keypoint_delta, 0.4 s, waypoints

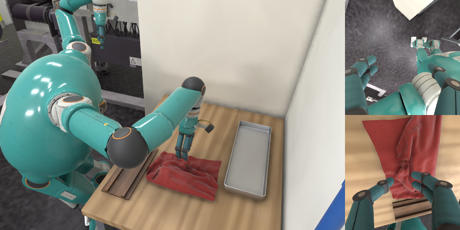R 51 636 633, -7 98 -17, -37 -18 -91, 36, tips 0 -26 145, 12 26 146, -12 27 146. L -344 482 1231, -9 99 -3, 25 -1 -97, 106, tips 0 62 145, 12 -61 146, -12 -61 146. Base. Camera 1583, 1 60 80, 100 -1 0

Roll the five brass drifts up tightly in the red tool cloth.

R498492498514493536519513542t500501500i500499500m500498500 L500500500501501495499501504t500501500i500501500m500500500 B500500500
